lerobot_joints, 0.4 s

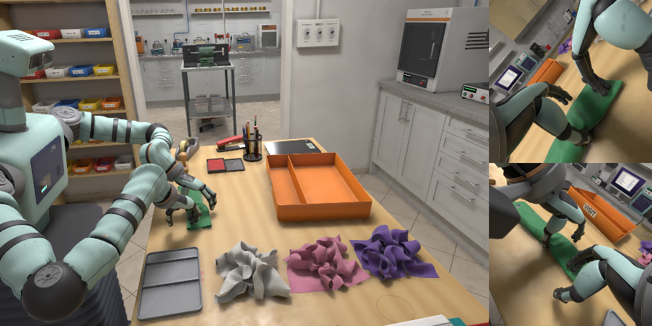R joints 60 58 -44 122 -142 86 -148, 463 -104 935, -19 22 -96, 93 34 -10, 44, tips 13 11 104, 18 68 106, 3 68 105. L joints 78 31 -64 108 65 -102 104, 513 -31 931, 13 -4 -99, -96 26 -14, 66, tips 13 0 104, 17 -79 105, 4 -79 105. Torso joints 215. Base. Camera 555 -868 1448, 11 90 -41, 99 -13 -3
{"right_j1.pos": 59.9, "right_j2.pos": 57.8, "right_j3.pos": -44.3, "right_j4.pos": 122.3, "right_j5.pos": -141.8, "right_j6.pos": 86.2, "right_j7.pos": -148.3, "right_grip.pos": 55, "right_thumb_x.pos": 12.6, "right_thumb_y.pos": 11.1, "right_thumb_z.pos": 104.4, "right_index_x.pos": 17.8, "right_index_y.pos": 67.7, "right_index_z.pos": 105.6, "right_middle_x.pos": 3.3, "right_middle_y.pos": 67.6, "right_middle_z.pos": 105.2, "left_j1.pos": 77.9, "left_j2.pos": 31.3, "left_j3.pos": -63.6, "left_j4.pos": 108.5, "left_j5.pos": 64.8, "left_j6.pos": -102.2, "left_j7.pos": 104.4, "left_grip.pos": 82, "left_thumb_x.pos": 12.6, "left_thumb_y.pos": -0.3, "left_thumb_z.pos": 104.5, "left_index_x.pos": 17.4, "left_index_y.pos": -78.8, "left_index_z.pos": 105.0, "left_middle_x.pos": 3.6, "left_middle_y.pos": -79.1, "left_middle_z.pos": 105.1, "t1.pos": 214.6, "forward.pos": 0.0, "left.pos": 0.0, "turn_left.pos": 0.0}

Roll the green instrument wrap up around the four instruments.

{"right_j1.pos": 59.7, "right_j2.pos": 57.7, "right_j3.pos": -44.4, "right_j4.pos": 122.2, "right_j5.pos": -141.9, "right_j6.pos": 86.0, "right_j7.pos": -148.2, "right_grip.pos": 55, "right_thumb_x.pos": 12.7, "right_thumb_y.pos": 10.9, "right_thumb_z.pos": 104.4, "right_index_x.pos": 17.8, "right_index_y.pos": 67.9, "right_index_z.pos": 105.6, "right_middle_x.pos": 3.8, "right_middle_y.pos": 68.1, "right_middle_z.pos": 105.8, "left_j1.pos": 77.8, "left_j2.pos": 31.3, "left_j3.pos": -63.6, "left_j4.pos": 108.0, "left_j5.pos": 64.4, "left_j6.pos": -101.6, "left_j7.pos": 103.9, "left_grip.pos": 82, "left_thumb_x.pos": 12.3, "left_thumb_y.pos": -0.3, "left_thumb_z.pos": 104.5, "left_index_x.pos": 17.6, "left_index_y.pos": -79.6, "left_index_z.pos": 104.8, "left_middle_x.pos": 3.6, "left_middle_y.pos": -78.9, "left_middle_z.pos": 105.1, "t1.pos": 214.6, "forward.pos": 0.2, "left.pos": 0.0, "turn_left.pos": 0.0}
